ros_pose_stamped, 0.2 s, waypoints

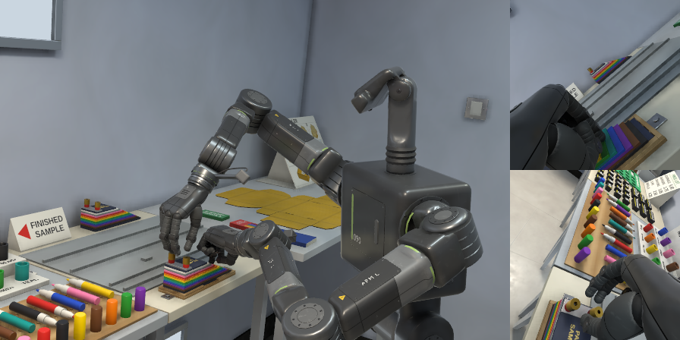R 485 -116 108, 0 0 -100, 86 51 0, 21, tips 15 29 124, 24 65 125, 6 65 125, -10 40 66, -21 40 59. L 390 -203 45, 25 -49 -84, -38 74 -55, 0, tips 21 -44 80, 18 -45 123, 6 -44 75, -10 -40 66, -22 -39 60. Base. Camera 788 1195 556, -32 -93 -19, -95 31 10
right_pose: {position: {x: 0.4850, y: -0.1163, z: 0.1080}, orientation: {x: -0.497, y: -0.867, z: 0.001, w: 0.001}}
right_gripper: {position: 0.0209}
right_thumb: {thumb_x: 0.0149, thumb_y: 0.0288, thumb_z: 0.1240}
right_index: {index_x: 0.0236, index_y: 0.0648, index_z: 0.1250}
right_middle: {middle_x: 0.0064, middle_y: 0.0646, middle_z: 0.1252}
right_ring: {ring_x: -0.0098, ring_y: 0.0404, ring_z: 0.0661}
right_little: {little_x: -0.0212, little_y: 0.0396, little_z: 0.0593}
left_pose: {position: {x: 0.3895, y: -0.2030, z: 0.0454}, orientation: {x: -0.225, y: 0.932, z: -0.278, w: 0.068}}
left_gripper: {position: 0.0000}
left_thumb: {thumb_x: 0.0214, thumb_y: -0.0438, thumb_z: 0.0804}
left_index: {index_x: 0.0176, index_y: -0.0455, index_z: 0.1231}
left_middle: {middle_x: 0.0061, middle_y: -0.0435, middle_z: 0.0746}
left_ring: {ring_x: -0.0102, ring_y: -0.0400, ring_z: 0.0663}
left_little: {little_x: -0.0225, little_y: -0.0388, little_z: 0.0600}
base: {forward: 0.0000, left: 0.0000, turn_left: 0.000}

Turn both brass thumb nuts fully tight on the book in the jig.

right_pose: {position: {x: 0.4918, y: -0.1224, z: 0.1078}, orientation: {x: -0.420, y: -0.907, z: -0.001, w: 0.001}}
right_gripper: {position: 0.0208}
right_thumb: {thumb_x: 0.0152, thumb_y: 0.0296, thumb_z: 0.1240}
right_index: {index_x: 0.0235, index_y: 0.0640, index_z: 0.1249}
right_middle: {middle_x: 0.0063, middle_y: 0.0646, middle_z: 0.1251}
right_ring: {ring_x: -0.0099, ring_y: 0.0397, ring_z: 0.0653}
right_little: {little_x: -0.0218, little_y: 0.0396, little_z: 0.0588}
left_pose: {position: {x: 0.3900, y: -0.2018, z: 0.0352}, orientation: {x: -0.227, y: 0.934, z: -0.269, w: 0.065}}
left_thumb: {thumb_x: 0.0206, thumb_y: -0.0442, thumb_z: 0.0807}
left_index: {index_x: 0.0196, index_y: -0.0365, index_z: 0.1193}
left_middle: {middle_x: 0.0061, middle_y: -0.0435, middle_z: 0.0745}
left_ring: {ring_x: -0.0102, ring_y: -0.0401, ring_z: 0.0662}
left_little: {little_x: -0.0217, little_y: -0.0386, little_z: 0.0603}
